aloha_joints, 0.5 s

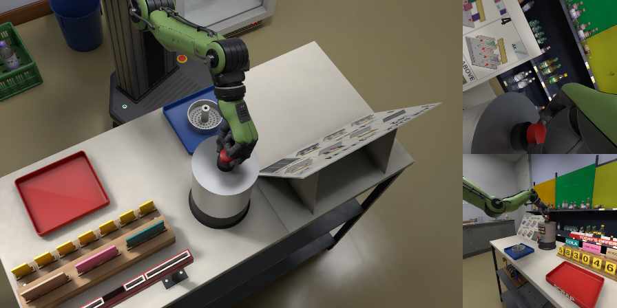R joints 41 26 73 -76 -12, 652 -457 1115, -5 -45 -89, 99 -13 1, 14, tips 16 27 124, 15 68 125, 7 44 63, -10 42 56. Torso joints 863. Base. Camera 918 -890 2058, -24 41 -88, 76 64 9
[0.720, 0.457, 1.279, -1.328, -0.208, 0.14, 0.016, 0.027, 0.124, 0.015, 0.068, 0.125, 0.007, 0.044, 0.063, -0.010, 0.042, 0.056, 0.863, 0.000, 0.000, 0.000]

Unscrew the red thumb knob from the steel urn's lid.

[0.507, 0.474, 1.492, -1.076, -0.619, 0.00, 0.017, 0.042, 0.120, 0.018, 0.050, 0.120, 0.007, 0.045, 0.063, -0.010, 0.044, 0.056, 0.863, 0.000, 0.000, 0.000]
